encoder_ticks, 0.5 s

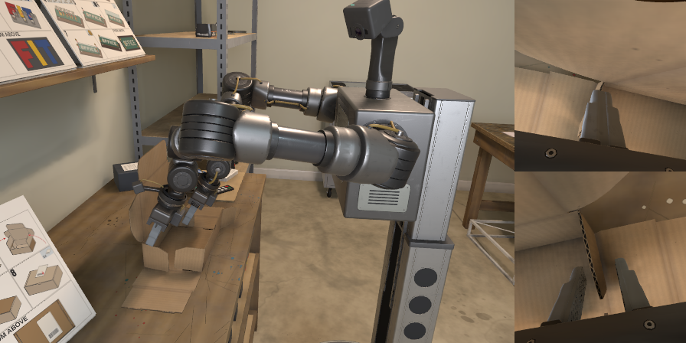R joints 99 3 -118 100 -65 -24 7, 574 -54 856, 48 -1 -88, -3 -100 0, 34. L joints 105 24 -116 103 -61 -16 -14, 612 182 907, 43 -1 -90, -2 -100 0, 0. Torso joints 693. Base. Camera 290 1072 1437, 6 -94 -35, -100 -7 3
3175,2086,709,3182,1306,1779,2130,34,3238,2321,724,3216,1350,1867,1888,0,693,0,0,2048

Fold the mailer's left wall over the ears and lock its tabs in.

3155,2084,701,3147,1324,1777,2099,34,3234,2320,722,3211,1353,1868,1883,0,693,0,0,2048
